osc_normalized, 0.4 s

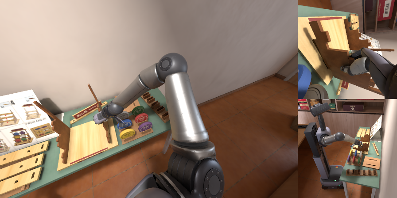R 522 -41 97, 48 -12 -87, 24 97 0, 3, tips 13 30 105, 20 45 105, 5 45 106, -9 36 47. Base. Head -39 47. Camera 113 -52 610, 53 -44 -73, -63 -77 0

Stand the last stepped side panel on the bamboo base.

[0.015, -0.004, -0.031, 0.002, -0.018, 0.002, 1.00, 0.000, 0.000, 0.000, 0.000, 0.000, 0.000, 0.000, 0.000, 0.000, 0.000, 0.000, 0.000, 0.000, 0.000, 0.000, 0.000, 0.000]
